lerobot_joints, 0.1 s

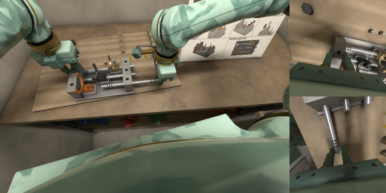R joints 110 39 -104 131 117 -94 36, 379 -132 889, 1 1 -100, 99 -11 1, 22. L joints 80 40 -63 111 131 -137 -69, 480 185 912, 0 0 -100, -11 -99 0, 30. Torso joints 242. Base. Camera 165 -15 1253, 39 -10 -91, -25 -97 0
{"right_j1.pos": 110.4, "right_j2.pos": 39.3, "right_j3.pos": -103.8, "right_j4.pos": 131.0, "right_j5.pos": 117.1, "right_j6.pos": -94.2, "right_j7.pos": 35.6, "right_grip.pos": 20, "left_j1.pos": 80.5, "left_j2.pos": 40.3, "left_j3.pos": -62.6, "left_j4.pos": 111.0, "left_j5.pos": 130.8, "left_j6.pos": -137.3, "left_j7.pos": -69.2, "left_grip.pos": 27, "t1.pos": 242.4, "forward.pos": 0.0, "left.pos": 0.0, "turn_left.pos": 0.0}

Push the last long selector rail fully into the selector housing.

{"right_j1.pos": 110.6, "right_j2.pos": 39.6, "right_j3.pos": -104.0, "right_j4.pos": 131.1, "right_j5.pos": 117.4, "right_j6.pos": -94.4, "right_j7.pos": 35.5, "right_grip.pos": 20, "left_j1.pos": 80.7, "left_j2.pos": 40.2, "left_j3.pos": -62.9, "left_j4.pos": 111.0, "left_j5.pos": 131.0, "left_j6.pos": -137.4, "left_j7.pos": -68.8, "left_grip.pos": 18, "t1.pos": 242.4, "forward.pos": 0.0, "left.pos": 0.0, "turn_left.pos": 0.0}
